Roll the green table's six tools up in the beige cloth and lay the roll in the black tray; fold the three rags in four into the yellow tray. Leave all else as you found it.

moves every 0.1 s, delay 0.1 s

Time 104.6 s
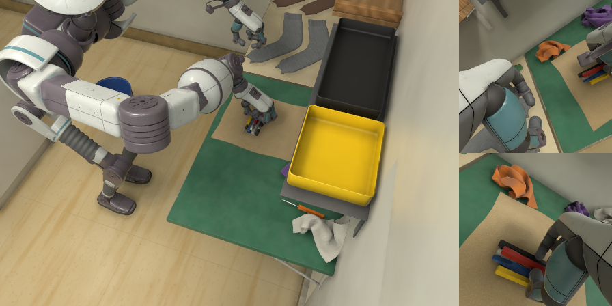C556 R525776474500600500587500451008t524538633i526579636m509554593e449678393 L517741534500600500406500533011t524464633i526420635m509446593e458700654

R500487500e497490500
R499485500e497491500
R500485500e497491500
R500487500
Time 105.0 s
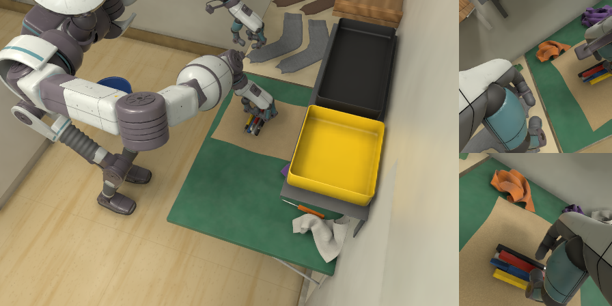C556 R525770474500600500587500451008t524538633i526579636m509554593e447674393 L517741534500600500406500533011t524464633i526420635m509446593e458700654

R500491498
R499494496500498500500
R498496492499495500500
R496496487499492499500
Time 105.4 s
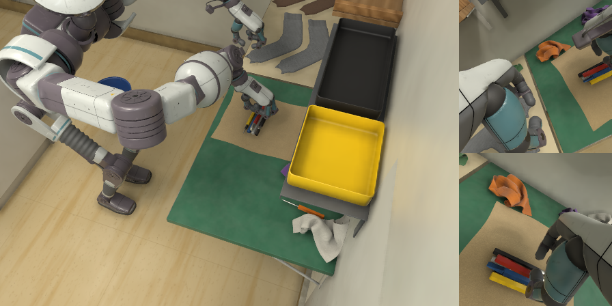C556 R525766473500600500588500453008t524538633i526579636m509554593e445672391 L517741534500600500406500533011t524464633i526420635m509446593e458700654

R494497483499490498500
R494497479499488498500e478497474
R493497476499486498500e475497473
R493497473498484497500e471500469
